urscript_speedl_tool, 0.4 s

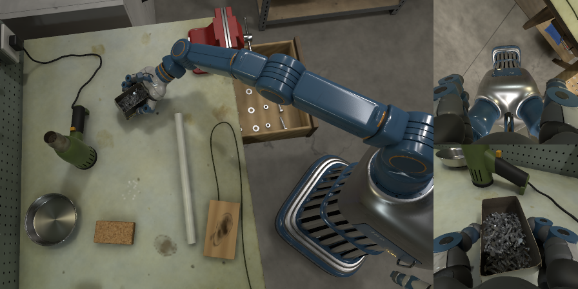R -266 988 422, -77 50 -39, -45 0 89, 63, tips 0 -45 116, 15 37 117, -15 44 118. L 405 719 -120, 0 100 0, -79 0 61, 115, tips 0 72 116, 15 -71 117, -15 -71 117. Camera 1944, -1 96 26, 100 1 0

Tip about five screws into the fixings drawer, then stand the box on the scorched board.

speedl(in_tool([0.030, -0.074, -0.176, 0.25, 0.00, -0.12]), a=5) # right
rq_move(148) # right
set_thumb([0.000, 0.000, 0.000]) # right
set_index([0.000, 0.000, 0.000]) # right
set_middle([0.000, 0.000, 0.000]) # right
speedl(in_tool([0.000, 0.000, 0.000, 0.00, 0.00, 0.00]), a=5) # left
rq_move(0) # left
set_thumb([0.000, 0.000, 0.000]) # left
set_index([0.000, 0.000, 0.000]) # left
set_middle([0.000, 0.000, 0.000]) # left
